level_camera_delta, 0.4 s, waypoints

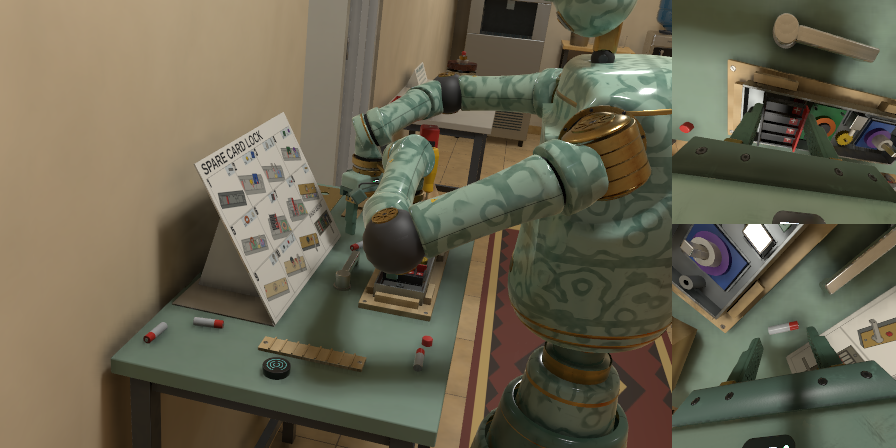R 99 557 1386, -1 100 1, -67 0 -74, 62. L 157 557 1193, 0 100 0, 25 -1 97, 57. Base. Camera 613, 3 37 93, 100 -8 0

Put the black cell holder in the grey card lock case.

R500500500 L499504500500500500492 B500500500
